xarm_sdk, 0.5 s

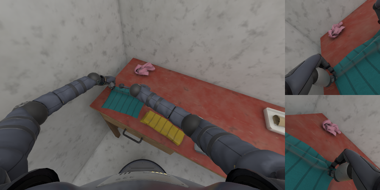R 593 6 844, 1 -1 -100, 93 -36 2, 0, tips 15 38 125, 17 51 126, 6 45 63, -10 43 56, -22 42 51. L 663 216 844, 2 -1 -100, -92 38 -2, 0, tips 15 -38 125, 17 -52 126, 7 -45 63, -10 -42 56, -22 -42 51. Base. Head 0 54. Camera 123 0 1506, 58 0 -81, 0 -100 0
right.set_servo_cartesian([592.7, 5.9, 843.7, 179.1, 0.6, 69.0])
right.set_gripper_position(0)
right.move_thumb(14.6, 37.6, 124.9)
right.move_index(16.6, 51.3, 125.6)
right.move_middle(6.3, 44.9, 63.0)
right.move_ring(-10.2, 43.2, 55.8)
right.move_little(-22.1, 41.8, 50.7)
left.set_servo_cartesian([662.7, 216.4, 844.1, -179.0, -0.1, -112.4])
left.set_gripper_position(0)
left.move_thumb(15.3, -37.7, 124.6)
left.move_index(16.5, -51.7, 125.7)
left.move_middle(6.5, -45.2, 62.6)
left.move_ring(-10.1, -42.4, 56.0)
left.move_little(-21.8, -41.9, 51.2)
base.move(0.0, 0.0, 0.0)
head.move(0.0, 54.3)

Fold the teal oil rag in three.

right.set_servo_cartesian([570.0, 16.6, 866.2, 178.3, 0.5, 69.4])
right.move_thumb(17.8, 61.0, 115.2)
right.move_index(21.1, 30.1, 115.8)
right.move_middle(6.3, 44.9, 62.9)
right.move_ring(-10.3, 43.3, 55.8)
right.move_little(-21.5, 41.4, 50.6)
left.set_servo_cartesian([640.7, 226.2, 866.2, -178.6, -0.2, -110.9])
left.move_thumb(19.2, -70.5, 109.0)
left.move_index(23.6, -19.1, 107.5)
left.move_middle(6.6, -44.4, 63.2)
left.move_ring(-10.1, -42.4, 55.9)
left.move_little(-21.5, -41.9, 51.3)
head.move(-0.1, 54.3)
